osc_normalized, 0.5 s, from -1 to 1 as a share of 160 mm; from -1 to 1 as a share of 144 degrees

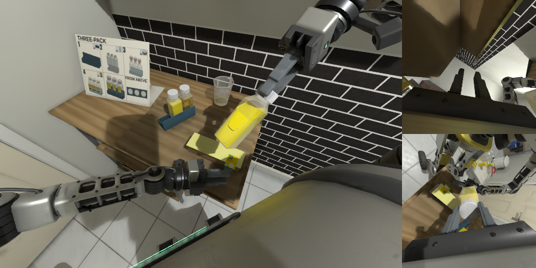R 276 -262 328, -11 63 -77, -22 74 64, 41. L 223 -161 75, -29 -93 -22, 24 -29 93, 24. Base. Head -24 52. Camera 109 -31 499, 56 -25 -79, -41 -91 0

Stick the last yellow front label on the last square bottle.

[0.000, 0.000, 0.000, 0.000, 0.000, 0.000, 0.42, 0.083, -0.095, 0.003, 0.000, 0.000, 0.000, 0.56, 0.000, 0.000, 0.000, 0.000, 0.000]
